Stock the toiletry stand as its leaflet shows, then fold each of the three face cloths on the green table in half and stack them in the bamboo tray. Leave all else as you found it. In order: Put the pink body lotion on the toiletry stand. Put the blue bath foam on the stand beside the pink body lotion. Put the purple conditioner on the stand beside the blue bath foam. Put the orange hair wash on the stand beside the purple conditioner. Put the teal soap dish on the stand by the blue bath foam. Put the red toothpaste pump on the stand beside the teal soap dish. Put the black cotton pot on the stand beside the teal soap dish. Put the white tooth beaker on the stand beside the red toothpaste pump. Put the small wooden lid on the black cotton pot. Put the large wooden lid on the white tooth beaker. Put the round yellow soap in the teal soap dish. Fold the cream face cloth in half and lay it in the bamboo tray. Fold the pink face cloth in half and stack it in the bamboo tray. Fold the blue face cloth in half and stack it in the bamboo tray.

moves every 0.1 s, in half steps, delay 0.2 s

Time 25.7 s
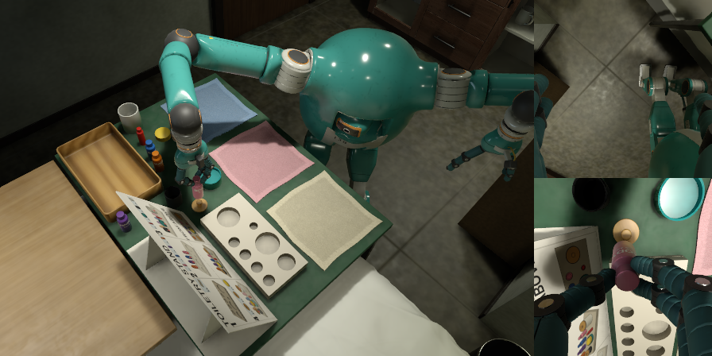C554 R466726402500600500573500569011t500487645i512515646m488515646e451674473 L653711412500600500401500512126t500575645i512426647m488426647e716671448

R561498435
R561498437
R558502440
R553506443
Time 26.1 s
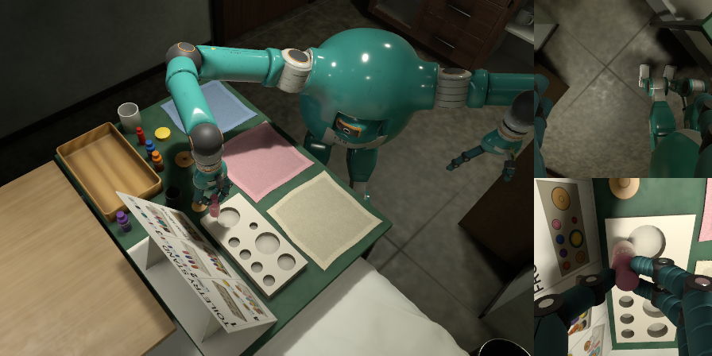C554 R480726388500600500573500569011t500487645i512515646m488515646e456673457 L653711412500600500401500512126t500575645i512426647m488426647e716670448

R541520456
R528534471
R513540487
R505538495
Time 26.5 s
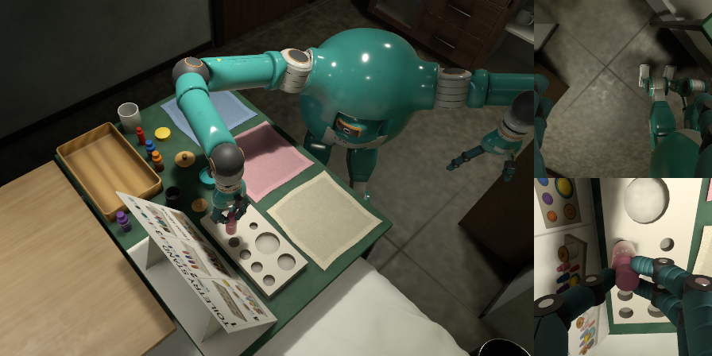C554 R490729377500600500573500569011t500487645i512515646m488515646e461674446 L653711412500600500401500512126t500575645i512426647m488426647e716671448

R500530500
R500520500
R498512500
hold
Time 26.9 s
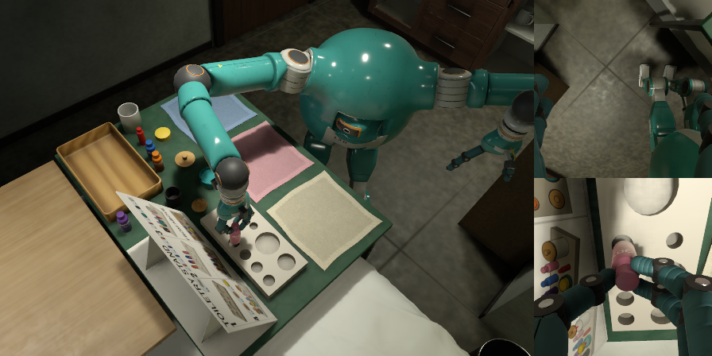C554 R491737376500600500573500569011t500487645i512515646m488515646e461676445 L653711412500600500401500512126t500575645i512426647m488426647e716671448

R500500500
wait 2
R498500498502500500500
R496504499503500497500e503496497
R496506499503500497500
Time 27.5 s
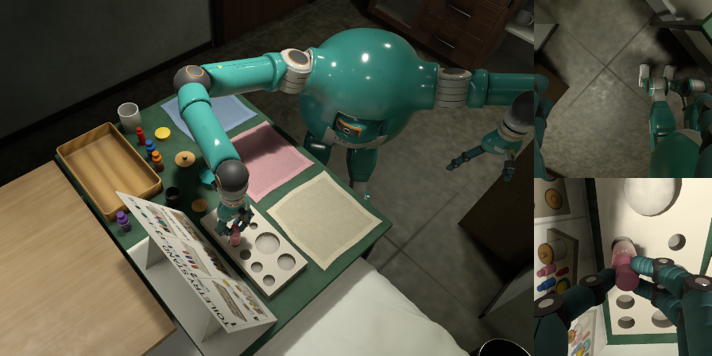C554 R491738376500600500573500569011t500487645i512515646m488515646e461677445 L653711412500600500401500512126t500575645i512426647m488426647e716671448

R496504499503500497500
R498504498
R498506500
R500506500
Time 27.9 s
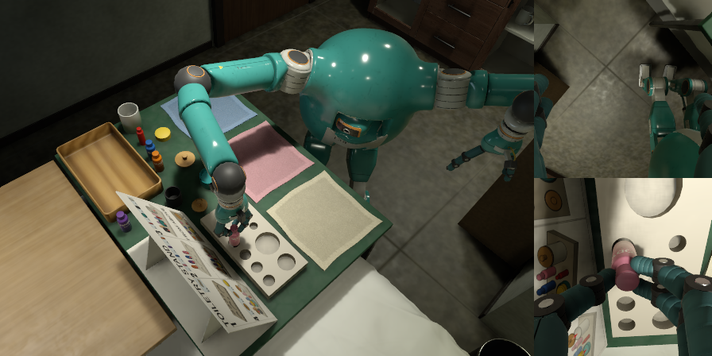C554 R490739376502600503573497569011t500487645i512515646m488515646e461676444 L653711412500600500401500512126t500575645i512426647m488426647e716671448

R500506500
R500508500
R500510500
R500510500
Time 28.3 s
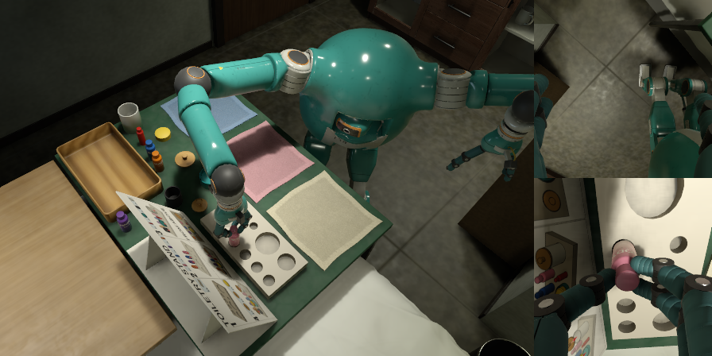C554 R490740376502600503573497569011t500487645i512515646m488515646e461677444 L653711412500600500401500512126t500575645i512426647m488426647e716671448

R500510500
R500510500
R500510500
R500510500
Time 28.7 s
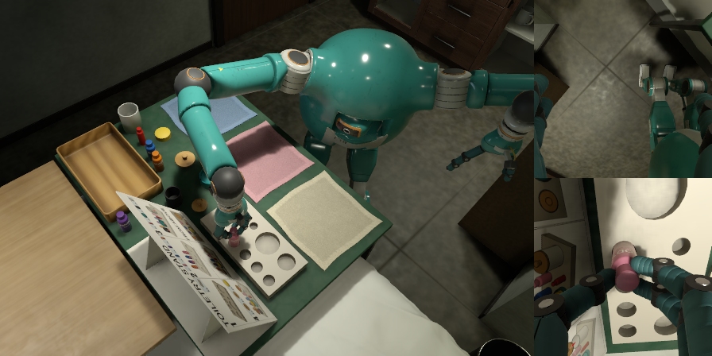C554 R490742376502600503573497569011t500487645i512515646m488515646e461678444 L653711412500600500401500512126t500575645i512426647m488426647e716671448

R500510500
R500506500
R500504500
hold
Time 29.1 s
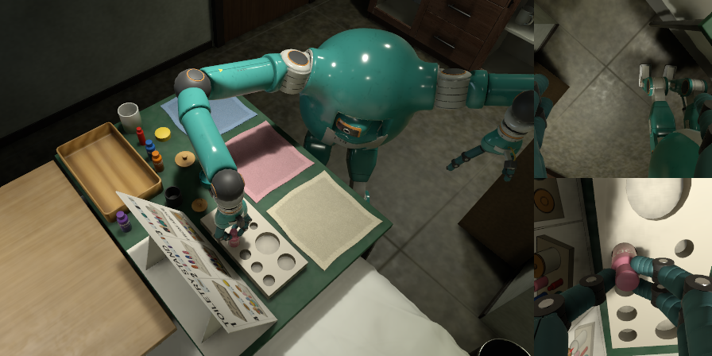C554 R490744376502600503573497569011t500487645i512515646m488515646e461678444 L653711412500600500401500512126t500575645i512426647m488426647e716671448

hold
Rt500506498i500495498m500495498
Rt500501500i500499500m500499500
Rt500498500i500501500m500501500
Rt500497500i500503500m500503500
Rt500496500i500504500m500504500
Rt500491500i500509500m500509500
Rt500490500i500509500m500510500
Rt500492500i500506500m500506500
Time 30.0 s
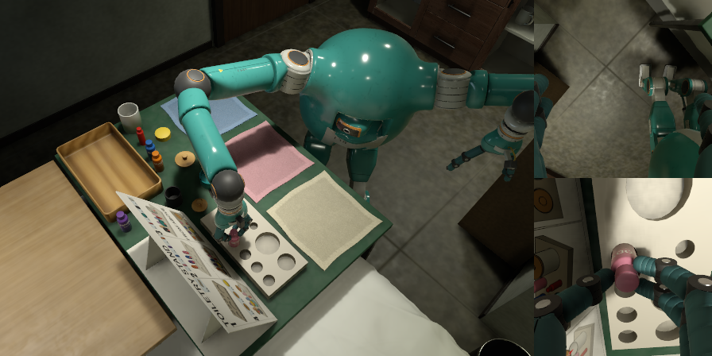C554 R490745376502600503573496569019t500483645i512518646m488518646e461678444 L653711412500600500401500512126t500575645i512426647m488426647e716671448

hold
hold
hold
hold
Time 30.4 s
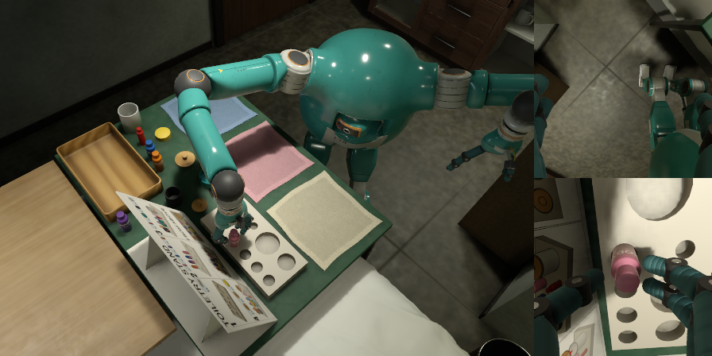C554 R490745376502600503573497569035t500473645i512526646m488526646e461678444 L653711412500600500401500512126t500575645i512426647m488426647e716671448

R500490500
R500478500
R500466500
R498458502
R489454513
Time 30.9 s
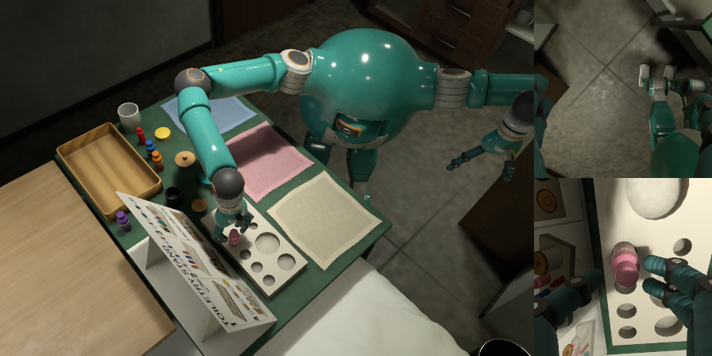C554 R490740376502600503573497569035t500473645i512526646m488526646e461677444 L653711412500600500401500512126t500575645i512426647m488426647e716671448

R476458528
R457474547
R444492560
R437500568500500500500
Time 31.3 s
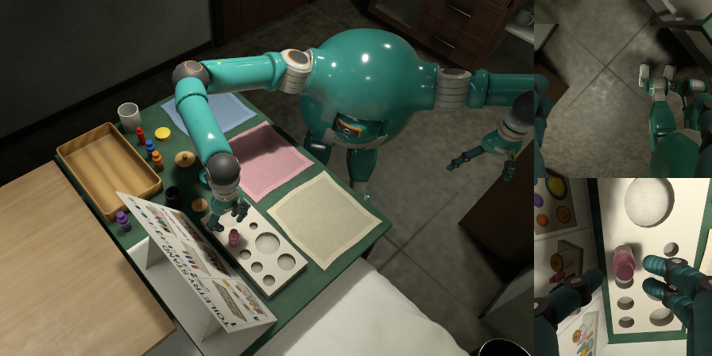C554 R485732381502600502573497569035t500473645i512526646m488526646e458675451 L653711412500600500401500512126t500575645i512426647m488426647e716671448

R436500568
R436500568498500502500
R436500570
R436500570
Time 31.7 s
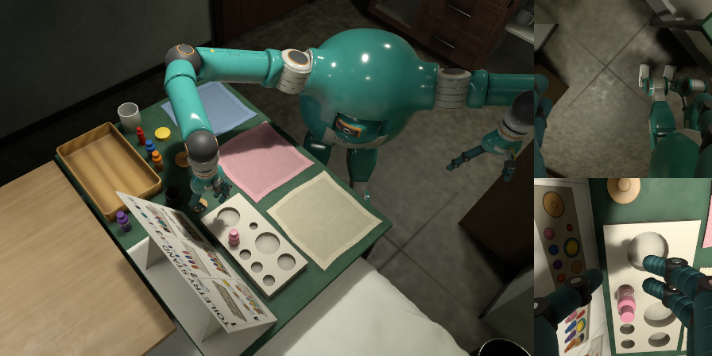C554 R471732396502600501573498569035t500473645i512526646m488526646e451675468 L653711412500600500401500512126t500575645i512426647m488426647e716671448

R436500570
R438502570
R436500568
R436500568500500500500e500508572
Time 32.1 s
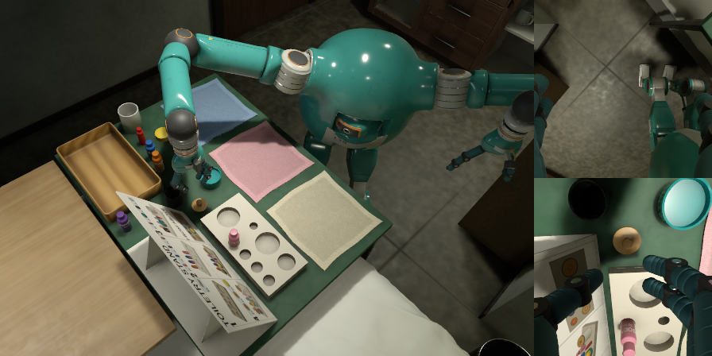C554 R458732411501600501573498569035t500473645i512526646m488526646e449676485 L653711412500600500401500512126t500575645i512426647m488426647e716671448

R436500570
R438500570
R436500570500500502500
R436500570
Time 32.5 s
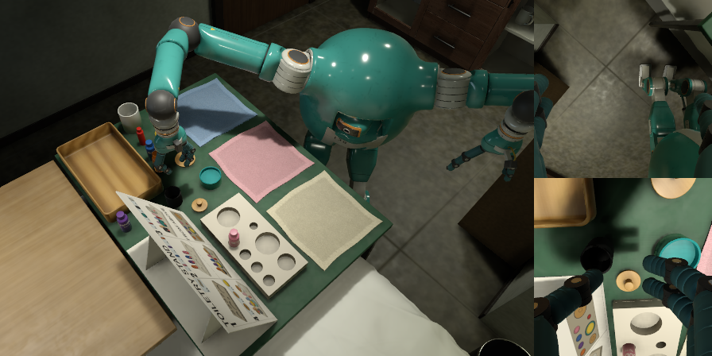C554 R444732426501600501573498569035t500473645i512526646m488526646e450677500 L653711412500600500401500512126t500575645i512426647m488426647e716671448

R436500570
R436500570e514508550
R436502568e512512542
R440506563498500502500
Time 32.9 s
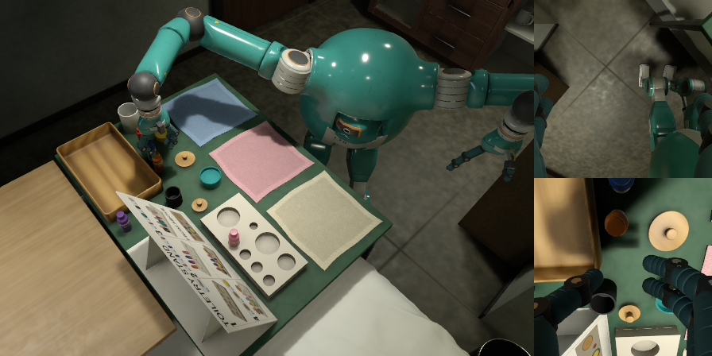C554 R430732441501600501573499569035t500473645i512526646m488526646e453678512 L653711412500600500401500512126t500575645i512426647m488426647e716671448

R447514557
R466532539
R484548518
R495550505
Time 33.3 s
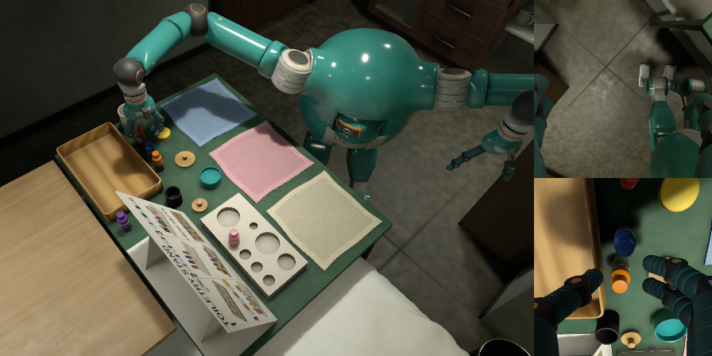C554 R419736452500600500573500569035t500473645i512526646m488526646e455679519 L653710412500600500401500512126t500575645i512426647m488426647e716671448

R498542500e498508500
R500530498
R500520498
R500510500
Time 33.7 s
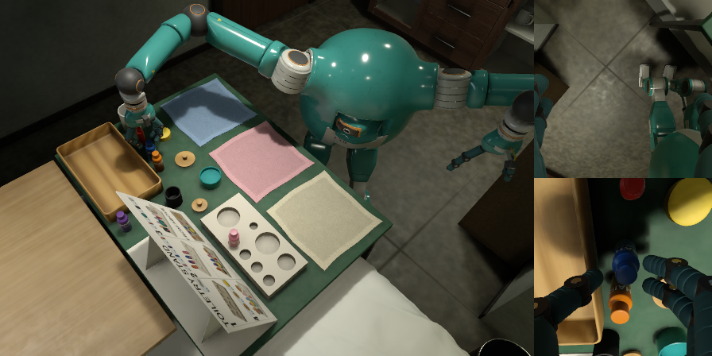C554 R418745453500600500573500569035t500473645i512526646m488526646e455680519 L653710412500600500401500512126t500575645i512426647m488426647e716671448

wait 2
R500500500t500504500i500496500m500496500
Rt500505500
Rt500505500i500496500m500496500
Rt500505500i500496500m500496500
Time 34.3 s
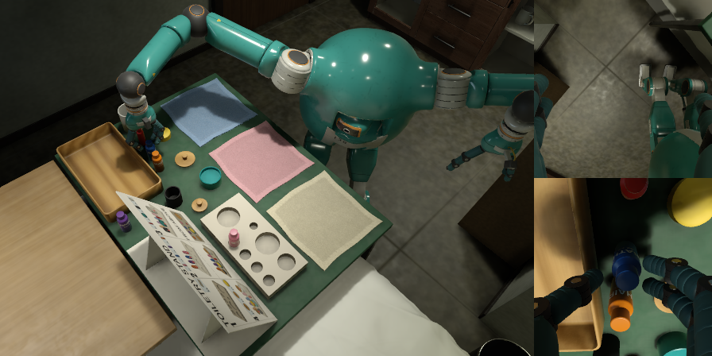C554 R418746453500600500573500569032t500475645i512524646m488524646e455680519 L653711412500600500401500512126t500575645i512426647m488426647e716671448

Rt500505500i500496500m500496500
Rt500505500i500496500m500496500
Rt500505500i500496500m500496500
Rt500505500i500496500m500496500
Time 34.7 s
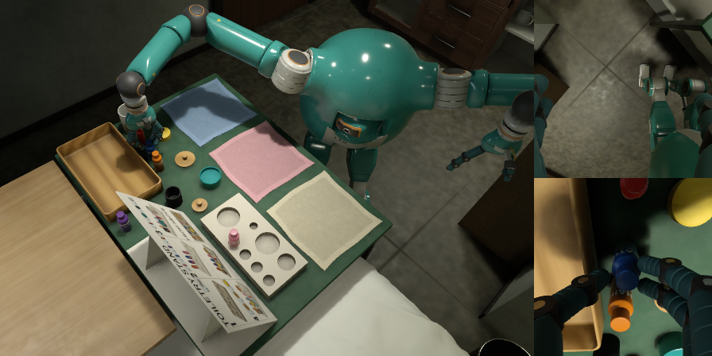C554 R418746453500600500573500569021t500481645i512519646m488519646e455680519 L653711412500600500401500512126t500575645i512426647m488426647e716671448

Rt500505500i500496500m500496500
Rt500501500i500495500m500501500
Rt500503499i500498500m500498500
Rt500507497i500495498m500494498
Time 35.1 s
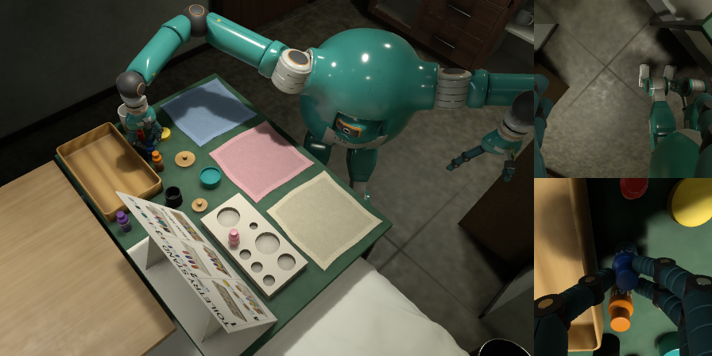C554 R418746453500600500573500569014t500485646i512515647m488517647e455680519 L653711412500600500401500512126t500575645i512426647m488426647e716671448

Rt500512495i500493497m500491497
Rt500509496i500494497m500493497
Rt500509497i500493498m500493498
hold
Ri500493498m500492498
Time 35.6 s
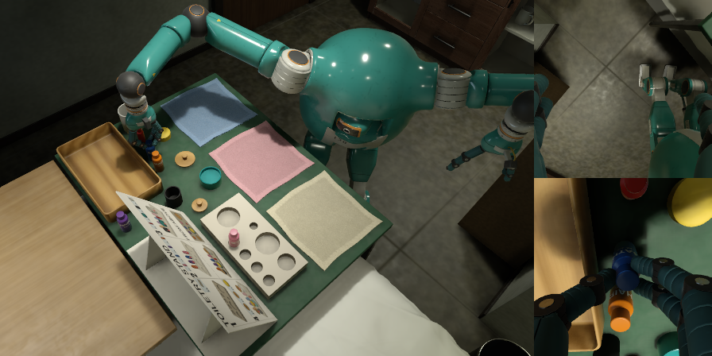C554 R418746453500600500573500569011t500487645i512515647m488516647e455680519 L653711412500600500401500512126t500575645i512426647m488426647e716671448

Rt500510496m500492497
Ri500492497
R500498500
R500490500m500492497
R500478502t500511495
R500464502m500491497
R500454502i500491497
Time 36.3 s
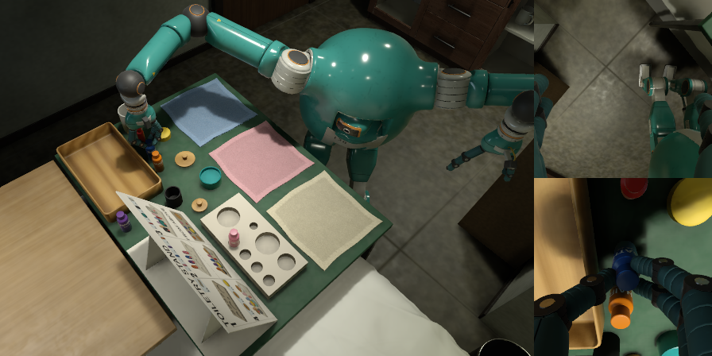C554 R418744453500600500573500569011t500487645i512515647m488515646e455680519 L653711412500600500401500512126t500575645i512426647m488426647e716671448

R502444500e500500498
R502434500e499500496
R502422500t500512495e498494492
R505416495i500491496m500490496e494490483
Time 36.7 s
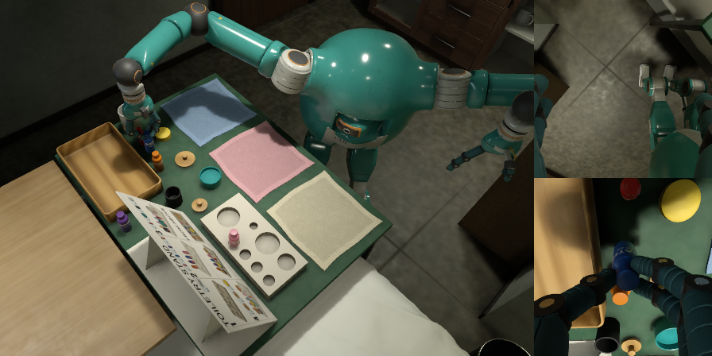C554 R419732453500600500573500569011t500487645i512515647m488515646e455679519 L653711412500600500401500512126t500575645i512426647m488426647e716671448

R524434472i500490496
R544458449
R559482435
R564494432
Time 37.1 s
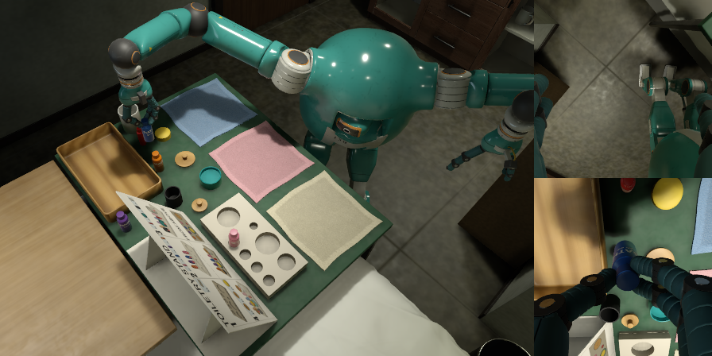C554 R423718448500600500573501569011t500487645i512515646m488515646e454677514 L653711412500600500401500512126t500575645i512426647m488426647e716671448

R566500430
R564500428
R566500428e487500443
R566500428e488502439
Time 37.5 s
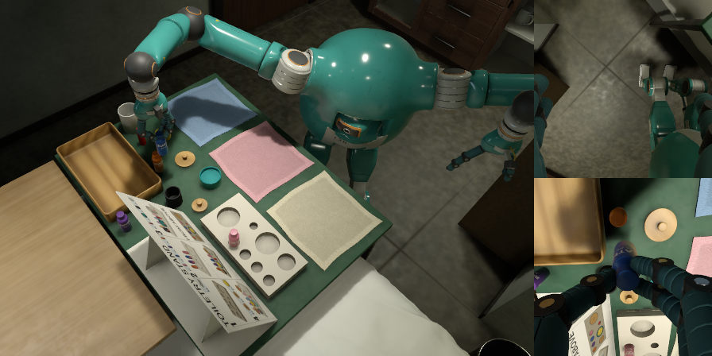C554 R437717433499600500573500569011t500487645i512515646m488515646e451675505 L653711412500600500401500512126t500575645i512426647m488426647e716671448

R566500430
R566502430
R564500428
R564500428
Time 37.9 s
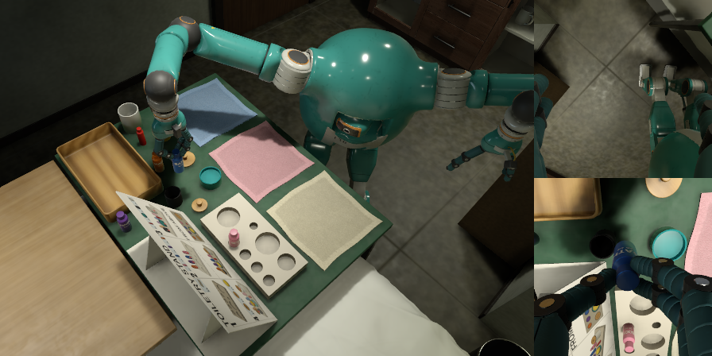C554 R452717417500600500573500569011t500487645i512515646m488515646e449675491 L653711412500600500401500512126t500575645i512426647m488426647e716671448

R566500430
R566500430
R564500430
R564500430
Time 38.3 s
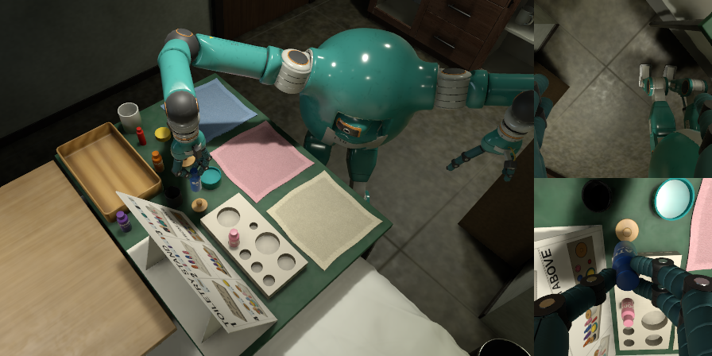C554 R466717402500600500573500569011t500487645i512515646m488515646e451674474 L653711412500600500401500512126t500575645i512426647m488426647e716671448

R566500430
R566498430e530494423
R566500430e536494422
R566500430e542492423
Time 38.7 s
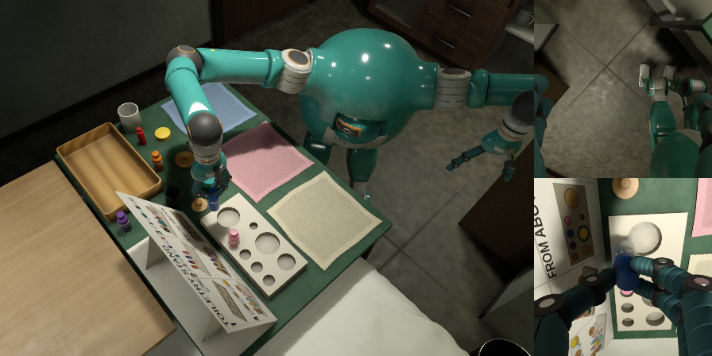C554 R480718387500600500573500569011t500487645i512515646m488515646e456674457 L653711412500600500401500512126t500575645i512426647m488426647e716671448

R566500428e546498424
R563504432e547502428
R549526446e537512444
R535550463e521516466
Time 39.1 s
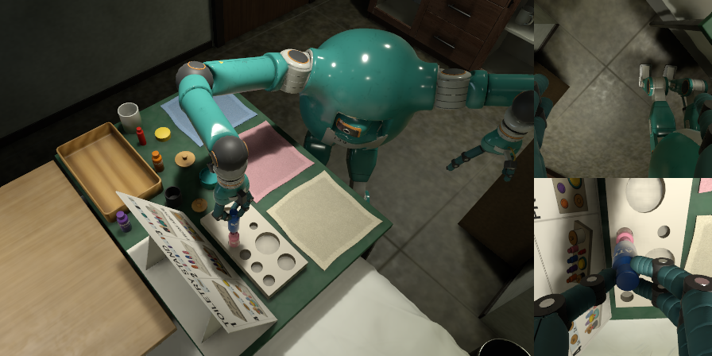C554 R494718372500600500573500569011t500487645i512515646m488515646e465673440 L653710412500600500401500512126t500575645i512426647m488426647e716671448

R516564482
R505560495
R498554500
R498544500
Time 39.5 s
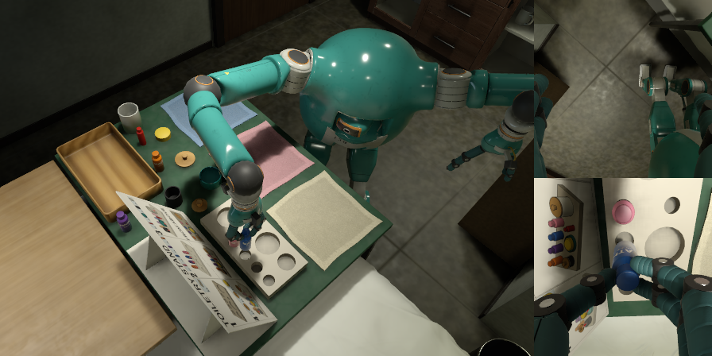C554 R498730367500600500573500569011t500487645i512515646m488515646e468677435 L653711412500600500401500512126t500575645i512426647m488426647e716671448

R500532500
R500522500
hold
hold
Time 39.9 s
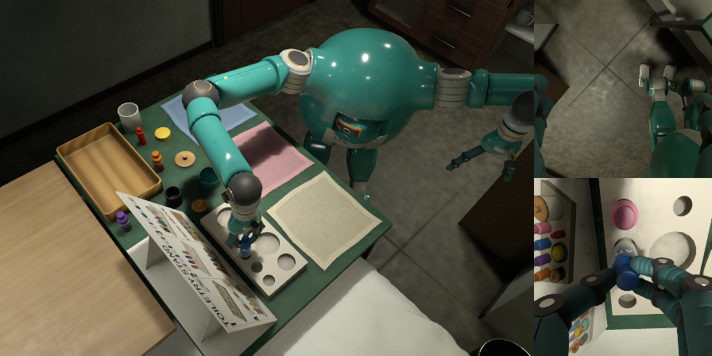C554 R498737367500600500573500569011t500487645i512515646m488515646e467680435 L653711412500600500401500512126t500575645i512426647m488426647e716671448

hold
R500502500
R500504500502500498500
R498504500
R500502500
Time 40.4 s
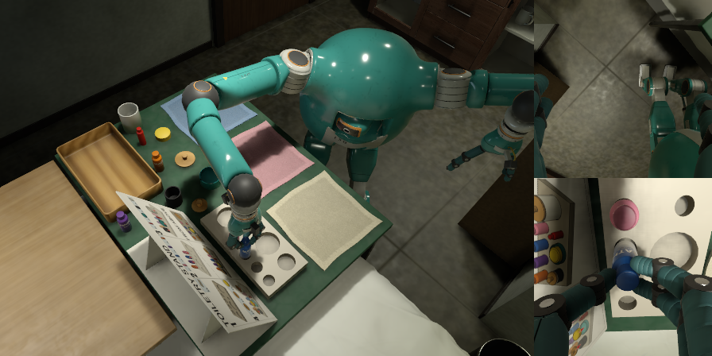C554 R498738367501600500573499569011t500487645i512515646m488515646e467681435 L653711412500600500401500512126t500575645i512426647m488426647e716671448

R500504500
R500504500
R500506500
R500506500
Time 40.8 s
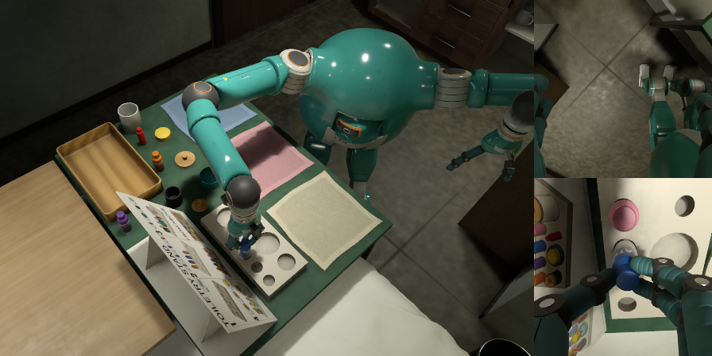C554 R498739367501600500573499569011t500487645i512515646m488515646e467681435 L653711412500600500401500512126t500575645i512426647m488426647e716671448

R500508500
R500508500
R500510500
R500510500
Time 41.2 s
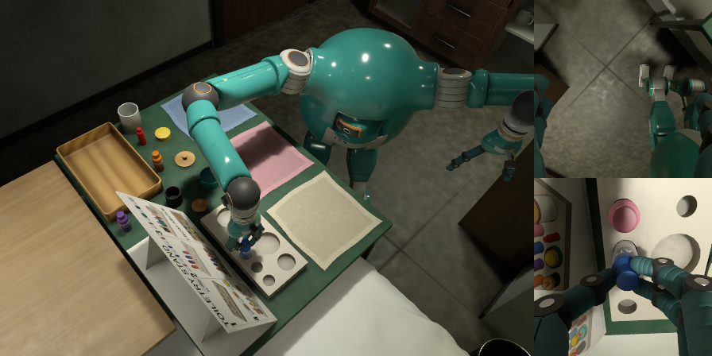C554 R498740367501600501573499569011t500487645i512515646m488515646e467681435 L653711412500600500401500512126t500575645i512426647m488426647e716671448

R500510500
R500508500
R500508500
R500508500
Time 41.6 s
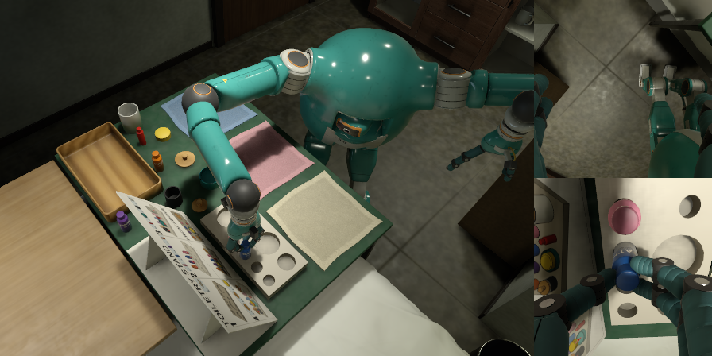C554 R498743367501600501573499569011t500487645i512515646m488515646e466682435 L653711412500600500401500512126t500575645i512426647m488426647e716671448

R500506500
R500504500
hold
hold
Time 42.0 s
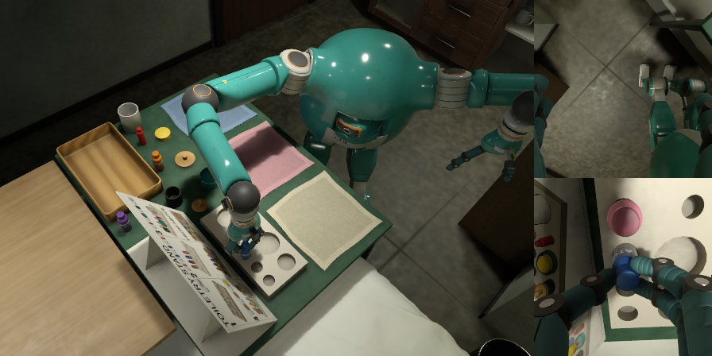C554 R498744367501600500573499569012t500486645i512515646m488516646e466683435 L653711412500600500401500512126t500575645i512426647m488426647e716671448

Rt500509496i500493497m500492497
Rt500503499i500497499m500497499
Rt500499500i500501500m500501500
Rt500498500i500502500m500502500
Rt500497500i500503500m500503500
Rt500496500i500504500m500504500
Rt500488500i500512500m500512500
Ri500509500m500509500
Ri500506500m500505500
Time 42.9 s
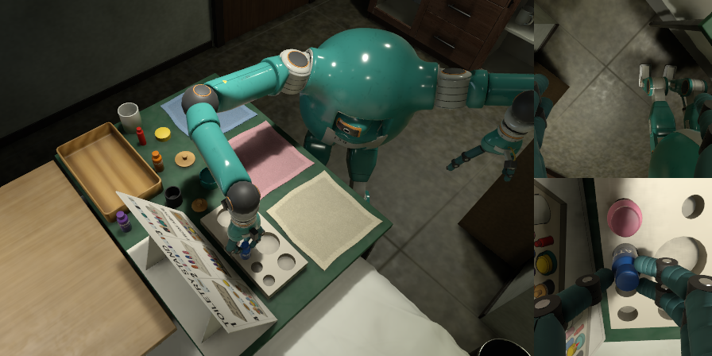C554 R498744367501600501573499569023t500480646i512520646m488521647e466683435 L653711412500600500401500512126t500575645i512426647m488426647e716671448

Ri500501500
hold
hold
R500490500
R500478500
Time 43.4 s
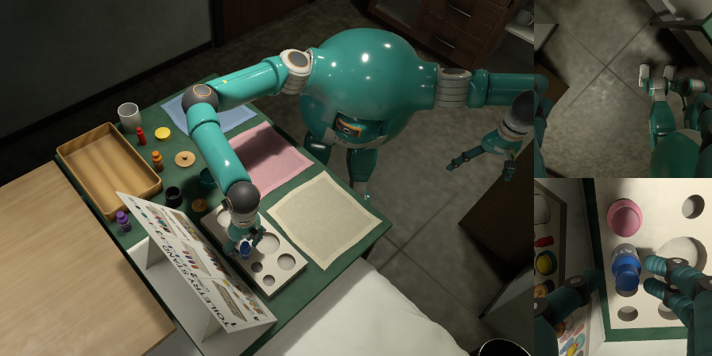C554 R498744367501600501573499569036t500473646i512526646m488526647e466683435 L653711412500600500401500512126t500575645i512426647m488426647e716671448

R500464500
R495458505
R482462520
R467470536
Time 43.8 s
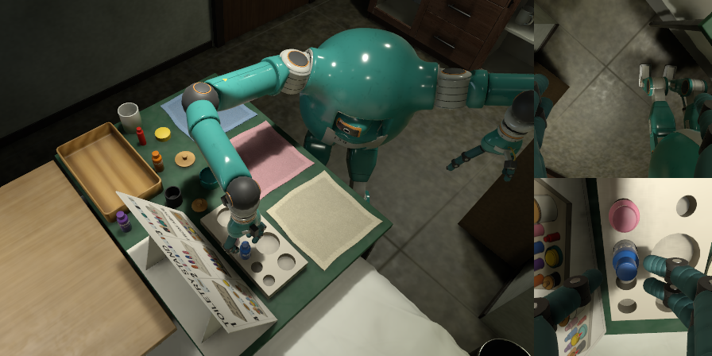C554 R498737367501600500573499569036t500473646i512526646m488526647e466681436 L653711412500600500401500512126t500575645i512426647m488426647e716671448

R452484552
R443494564
R436500570
R434500570
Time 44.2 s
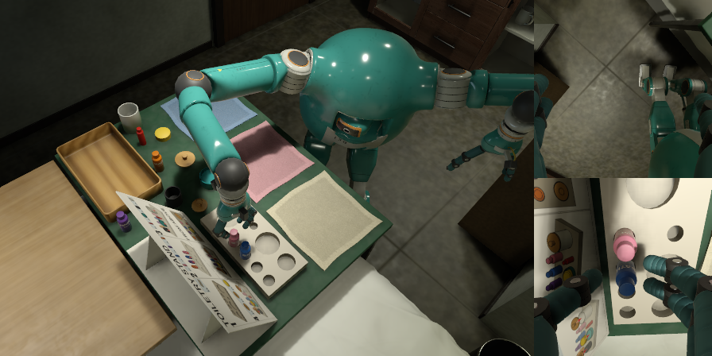C554 R489733378501600500573499569036t500473646i512526646m488526647e459678447 L653711412500600500401500512126t500575645i512426647m488426647e716671448

R434500570500500500500
R436500570
R436500572
R436500572500500502500
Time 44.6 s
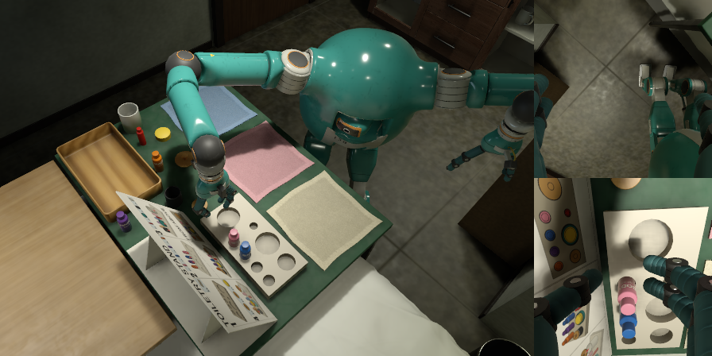C554 R474733393501600500573500569036t500473646i512526646m488526647e452677465 L653711412500600500401500512126t500575645i512426647m488426647e716671448

R434500570
R432500569
R425500558
R418500545
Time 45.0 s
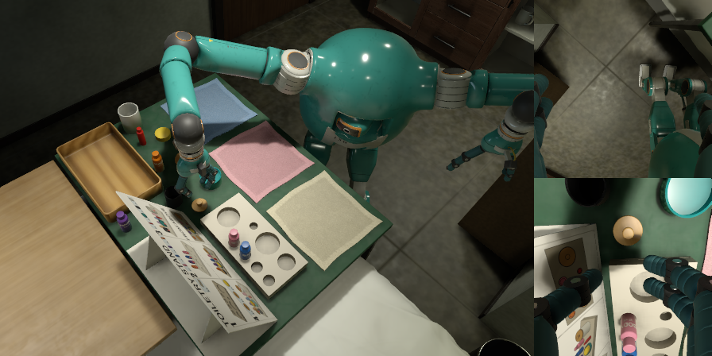C554 R460733408500600500573500569036t500473646i512526646m488526647e449675483 L653711412500600500401500512126t500575645i512426647m488426647e716671448

R411500533e499504533
R408500521
R413500495
R417500470
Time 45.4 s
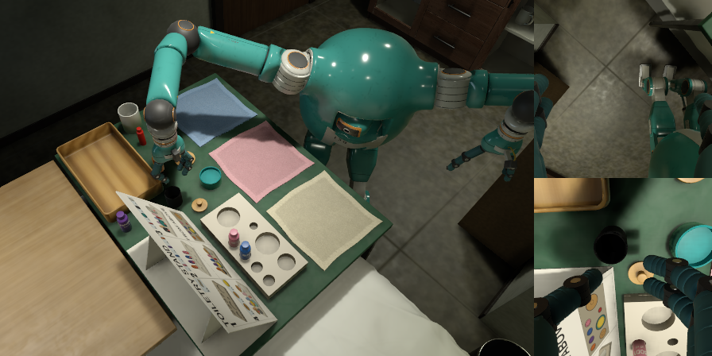C554 R442733415500600500573500569036t500473646i512526646m488526647e449675491 L653711412500600500401500512126t500575645i512426647m488426647e716671448

R424500447
R430500436
R435500431
R436500428
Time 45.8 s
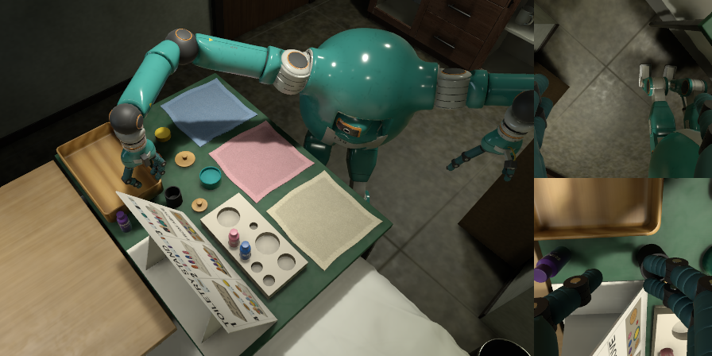C554 R425733406501600500573499569036t500473646i512526646m488526647e449677477 L653711412500600500401500512126t500575645i512426647m488426647e716671448

R450504432
R463506437
R475514446
R487534462
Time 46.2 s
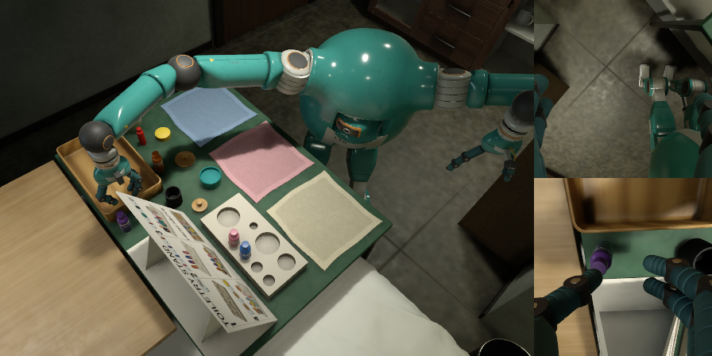C554 R413734392501600500573499569036t500473646i512526646m488526647e454682454 L653711412500600500401500512126t500575645i512426647m488426647e716671448

R493548479
R496548491
R499538496
R500528498
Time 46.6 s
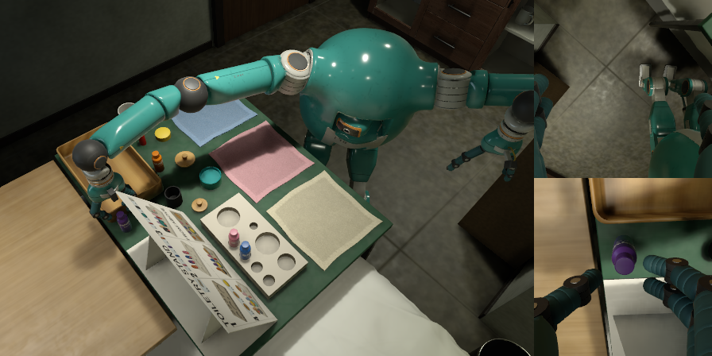C554 R411742387500600500573500569036t500473646i512526646m488526647e458687445 L653711412500600500401500512126t500575645i512426647m488426647e716671448

R500516500
hold
R500500500
hold
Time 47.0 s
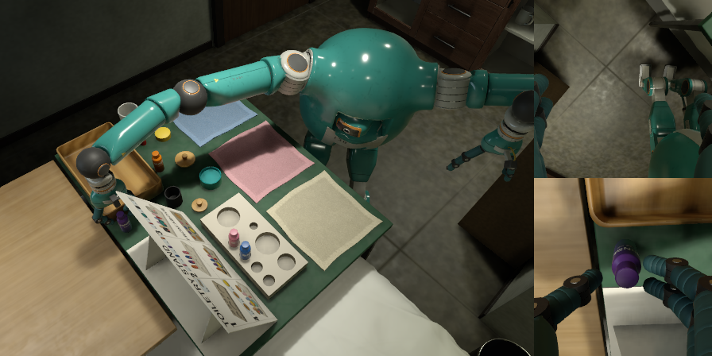C554 R411746387500600500573500569036t500473646i512526646m488526647e457689446 L653711412500600500401500512126t500575645i512426647m488426647e716671448

hold
R500500500t500505500i500495500m500495500
R498502502
Rt500505500i500495500m500495500
Rt500505500i500495500m500495500
Rt500505500i500495500m500495500
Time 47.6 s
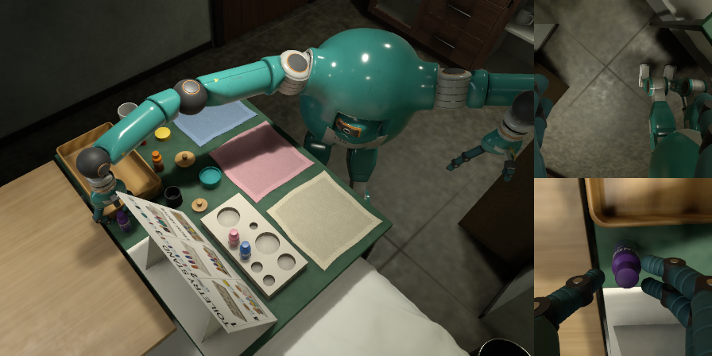C554 R411746387500600500573500569029t500477645i512522646m488522647e457689446 L653711412500600500401500512126t500575645i512426647m488426647e716671448

Rt500505500i500495500m500495500
Rt500505500i500495500m500495500
Rt500505500i500495500m500495500
Rt500505500i500495500m500495500
